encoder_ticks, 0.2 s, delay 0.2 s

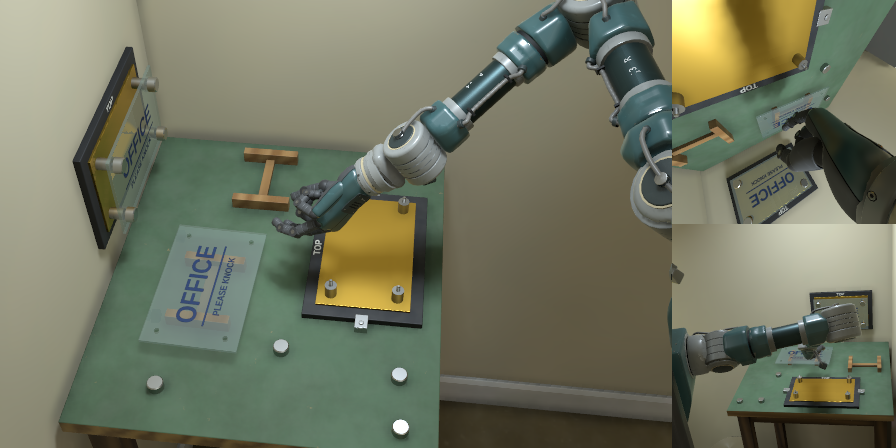R joints 41 102 -73 116 15 -26 -31, 455 -521 985, 66 -71 -26, 40 62 -67, 0, tips 18 49 121, 21 93 126, 5 35 69, -12 94 121, -20 37 55. Torso joints 749. Base. Camera 597 399 1919, -15 -67 -73, -98 21 1
2516,3206,1213,3371,2214,1747,1695,0,18,49,121,21,93,126,5,35,69,-12,94,121,-20,37,55,749,0,0,2048

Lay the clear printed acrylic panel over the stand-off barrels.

2418,3081,1404,3364,2416,1504,1049,2,17,49,121,21,93,126,5,40,64,-12,94,121,-20,37,55,749,0,0,2048
